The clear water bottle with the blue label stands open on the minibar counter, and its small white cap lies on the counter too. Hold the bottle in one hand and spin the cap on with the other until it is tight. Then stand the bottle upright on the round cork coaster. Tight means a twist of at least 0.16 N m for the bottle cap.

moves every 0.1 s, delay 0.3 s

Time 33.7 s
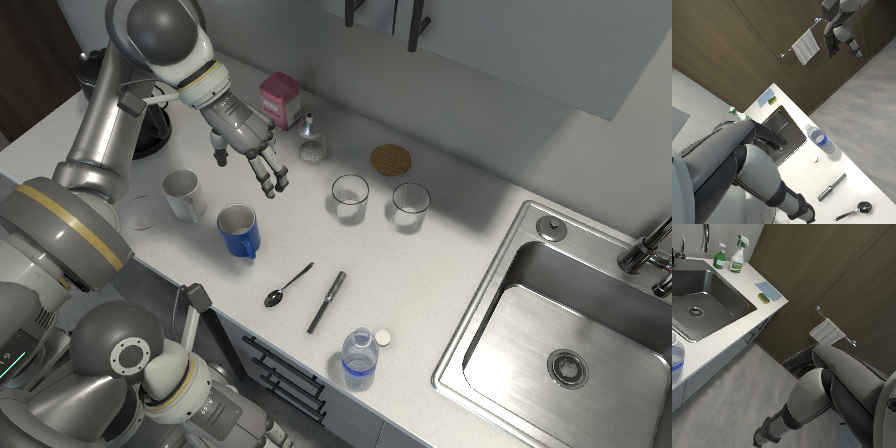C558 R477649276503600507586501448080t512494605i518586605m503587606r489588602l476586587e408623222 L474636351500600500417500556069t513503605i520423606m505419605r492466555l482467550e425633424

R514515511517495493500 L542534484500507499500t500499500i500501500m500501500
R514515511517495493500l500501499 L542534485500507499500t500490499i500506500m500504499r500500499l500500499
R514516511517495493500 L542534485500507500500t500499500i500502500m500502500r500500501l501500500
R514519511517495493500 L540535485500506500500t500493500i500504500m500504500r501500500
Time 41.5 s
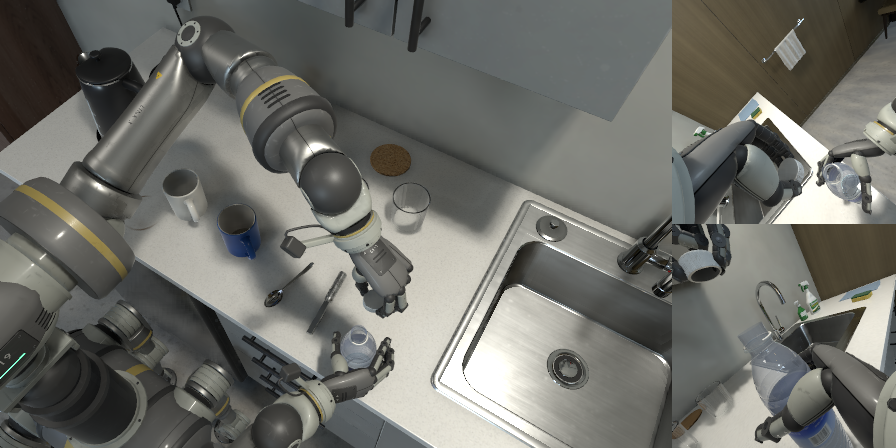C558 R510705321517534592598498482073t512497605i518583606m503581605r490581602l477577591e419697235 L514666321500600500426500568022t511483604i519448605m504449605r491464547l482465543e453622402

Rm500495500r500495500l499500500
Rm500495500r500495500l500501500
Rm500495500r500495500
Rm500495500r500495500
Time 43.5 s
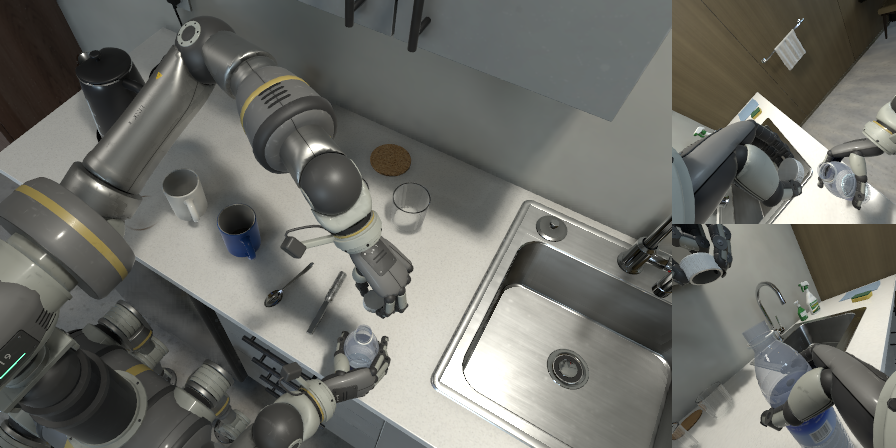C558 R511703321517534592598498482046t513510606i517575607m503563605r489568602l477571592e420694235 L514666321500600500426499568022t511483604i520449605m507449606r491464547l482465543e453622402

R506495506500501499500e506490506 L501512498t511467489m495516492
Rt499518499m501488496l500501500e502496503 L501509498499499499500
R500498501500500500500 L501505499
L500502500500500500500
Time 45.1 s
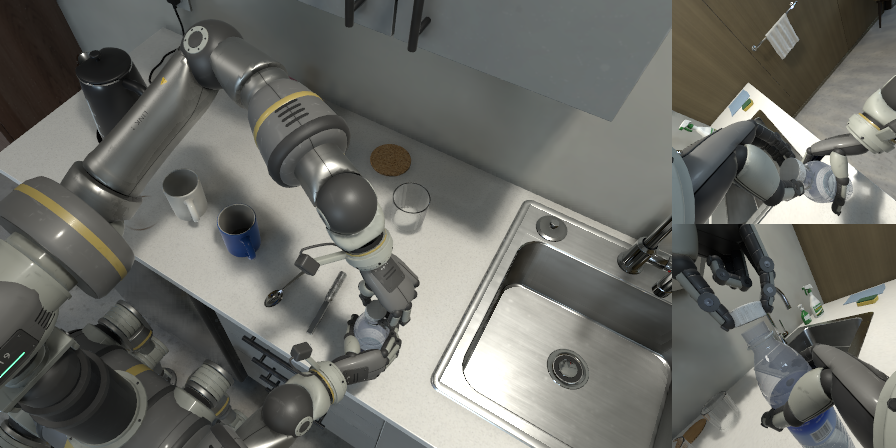C558 R515698325518534592598497482048t512509606i518578607m504563605r489568602l477571591e424686238 L516673320490599509427487567022t513484605i521450605m506450605r491464547l482465543e457619395

L498502502498500498500
L498502502496500496500
L498503502494500494500
L498503501494500494500
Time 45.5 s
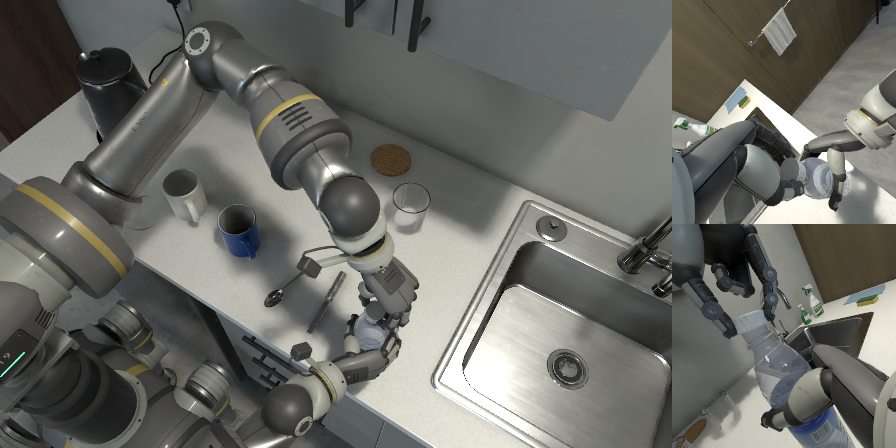C558 R515698325518534592598497482048t512509606i518577607m503563605r490568602l477571591e424686238 L515674320491599509427488567022t513484605i521449605m506450605r491464547l482465543e456621397

L500502499496500496500
L500502499498500498500
Ri500494501m501490497r500499500
L500501500
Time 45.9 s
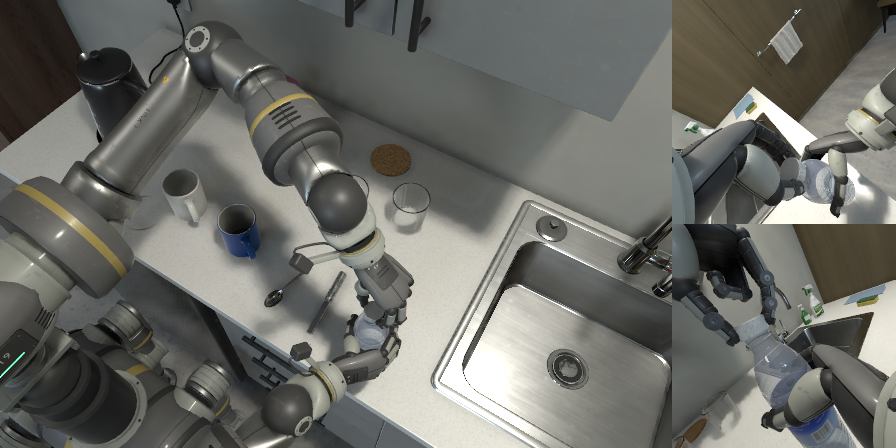C558 R515698326518534592598497482048t511509606i517577607m503563606r490568602l477571591e424686238 L515675321499600501426499567022t514484605i521449605m506449605r491464547l482465543e455624401

hold
hold
hold
hold
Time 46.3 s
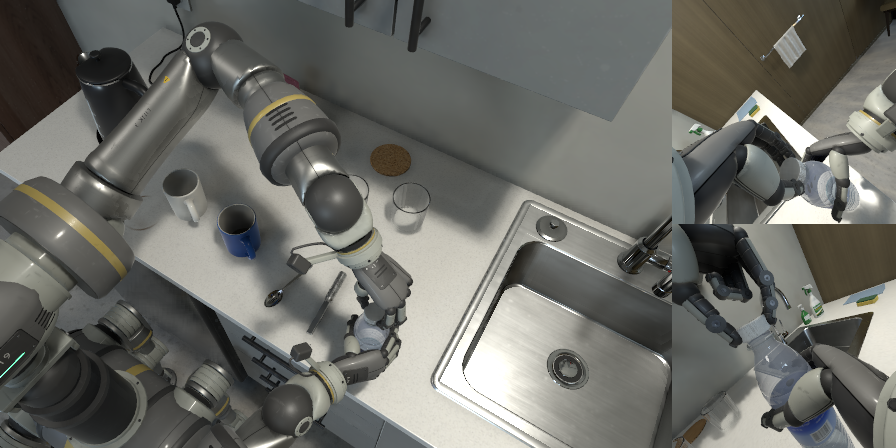C558 R515698326518534592598497482049t512509606i517579607m504563606r490568602l477571591e424686238 L515676320500600500426501567022t514484605i521449605m506449605r491464547l482465543e455625402

L499500500500512500500
Rt502520499m500490497r499498500 L499500499500525500500
L499501499500535500500e515533504
L499501499501542500500e518531498
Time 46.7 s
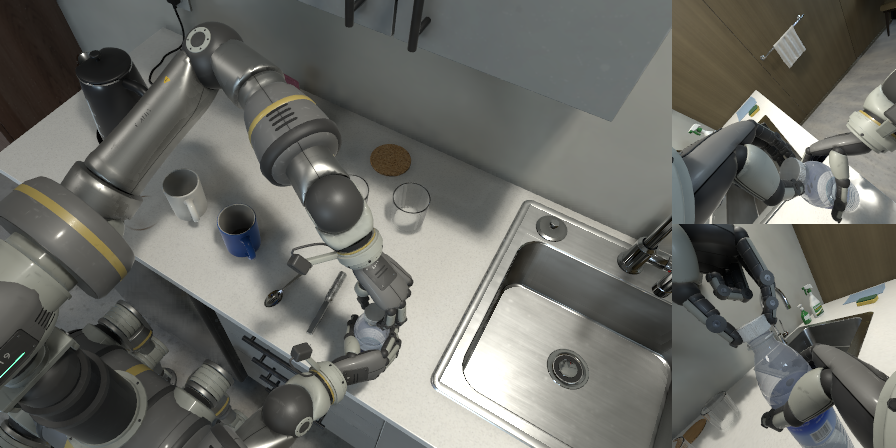C558 R515698325518534592598497482049t512509606i517579607m504563606r490568603l477571591e424686238 L515675320500600500427500569022t514484605i521449605m506450605r491464547l482465543e455626402

L499501500501547500500t502467488
L498501499500549500500
L497501499500549500500
L497501500500549500500
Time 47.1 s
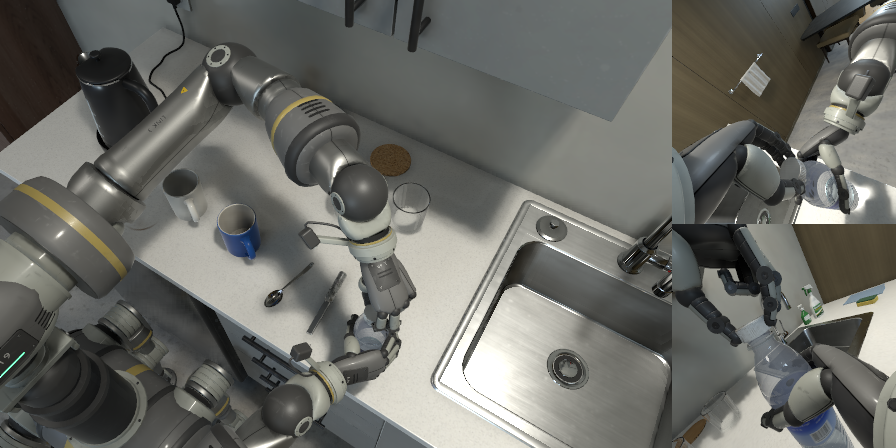C558 R515698326518534592598497481049t512509606i517579607m503563606r489568603l477571591e424687238 L515676320500600500466500594022t515484605i521449605m506450605r491464547l482465543e460636403

L498501500500550500500
L498501500501550500500
L498501501501549499500
L498501502501548499500
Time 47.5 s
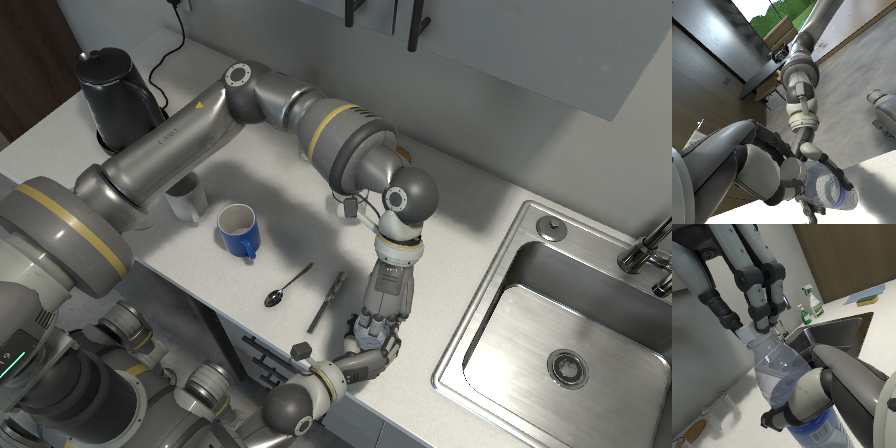C558 R515698326518534592598497482049t512509606i517579607m503563606r489568603l477571591e424686238 L514676320500600499545501589022t514484605i521449605m506450605r491464547l482465543e470635389

Rt502520499i500493501m500490498r500499500 L499501502501542500500t501467488
L500501501501533500500
L500500501501520499500
hold
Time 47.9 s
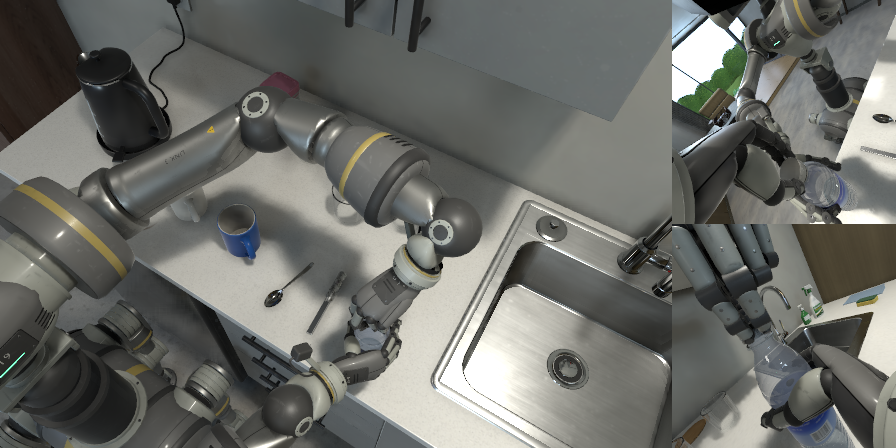C558 R515698326518534592598497482049t512509606i517579607m503563606r489568603l477571591e424686238 L513676320500600499593500537022t514484605i521449605m506450605r491464547l482465543e476634373

Rr501497500 L500500501500501500500
L500501500
Lt501473492i497513495m499512494
Rr500499500 L501501500t500489498i499505498m499505498
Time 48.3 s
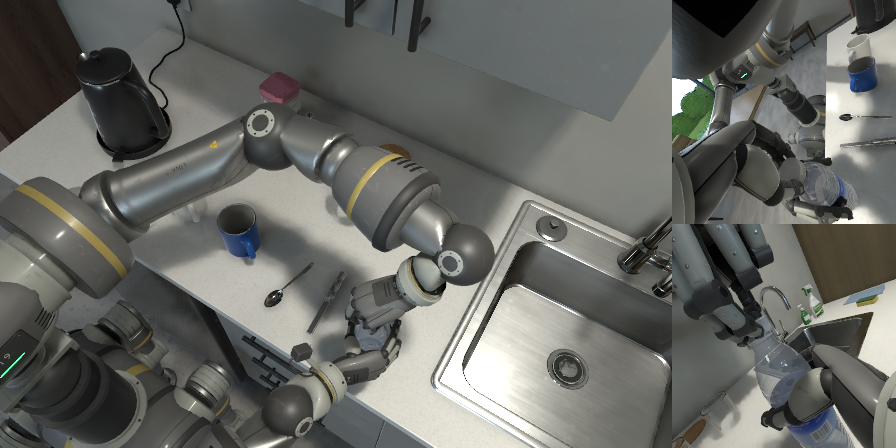C558 R515698325518534592598497482048t512510606i517578607m503563606r489569603l476572591e424686238 L513676320500600500599500513022t513484605i521449605m506450605r491464547l482465543e477634370

L501501501500499499500t500501500i500499500m500499500
L502501501500498499500
Rm501490497r500497499l499500500 L502500501500497500500t500501500i500499500m500499500
L502500501500497500500m500499500
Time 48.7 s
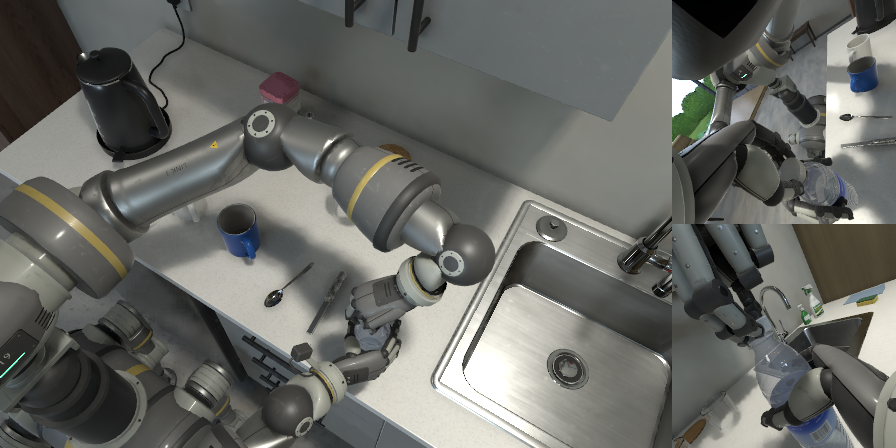C558 R515698325518534592598497482048t513510606i517578607m503563606r490569603l476572591e424686238 L513676321500600500599500514023t513485605i521449605m506449605r491464547l482465543e477634370

Rr500499500 L502501501500496500500t500502500i500498500m500498500
Ri500494501m500491497r500501500l501500500 L501501501500488500500t500504500i500492500m500492500r500500501l500500501
L501501500500477500500i499488499m500488499r501503503l500500503
Rt500519498m500490497r500497500 L500500501500465500500t500500499i498489499m499488499r500502505l500501503e490496526
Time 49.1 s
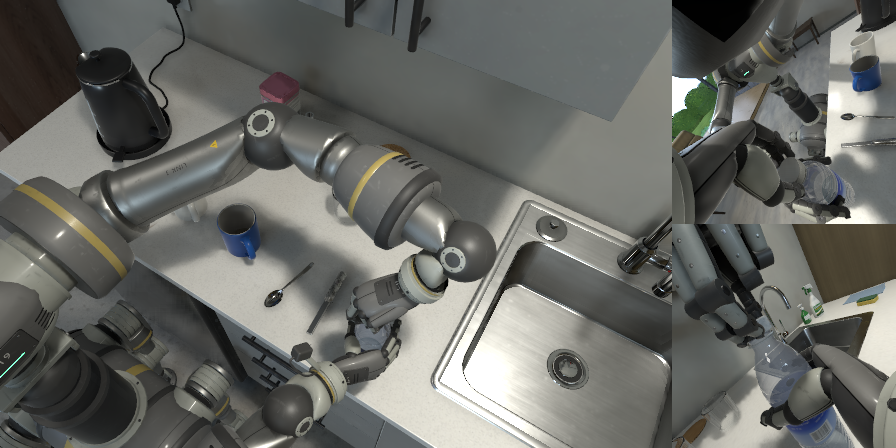C558 R515698325518534592598498482048t513510606i517579607m503563606r489568602l476572591e424686238 L514676321500600499598500518027t513486605i522447605m506447605r491464547l482465543e477634370

Rr500494500 L499499500500456500500t500497500i499496500m500495500r500501503l501502505
L499499500500451500500t500496500m500500501r500500502l501502503
Rm501491498r499500500l500499501 L500500500500450500500t500497500r500499503
L500500500500451500500m500502500l500500501
